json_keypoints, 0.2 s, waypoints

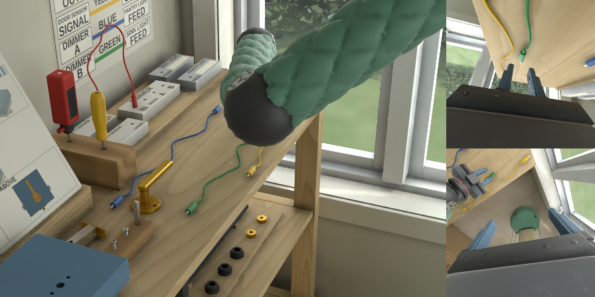R 637 -68 341, 0 0 -100, 0 -100 0, 110. L 746 63 50, 17 -55 -82, 96 28 1, 30. Camera -252 1356 795, 59 -65 -48, -75 -66 -2
{"right": {"points": [637.3, -67.7, 460.9, 637.2, -2.9, 340.8, 637.0, -132.9, 341.0]}, "left": {"points": [725.5, 128.7, 147.6, 769.5, 69.7, 49.7, 722.0, 55.6, 49.3]}}

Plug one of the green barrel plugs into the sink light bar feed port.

{"right": {"points": [637.8, -68.7, 460.4, 637.8, -3.7, 340.4, 637.6, -133.7, 340.4]}, "left": {"points": [726.4, 128.1, 128.2, 769.6, 69.4, 29.7, 721.9, 55.8, 29.3]}}
